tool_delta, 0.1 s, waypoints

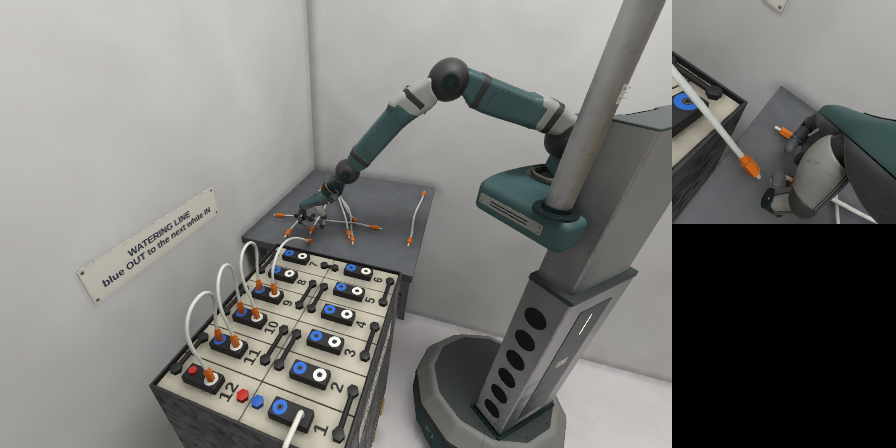R -89 587 890, -5 99 -15, -92 1 39, 16, tips 17 25 106, 17 68 108, 6 43 74. Base. Camera 1479, 0 54 84, 100 1 0

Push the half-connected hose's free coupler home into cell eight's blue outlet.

R503498517495499496501t500499500i500500500m500500499 B500500500
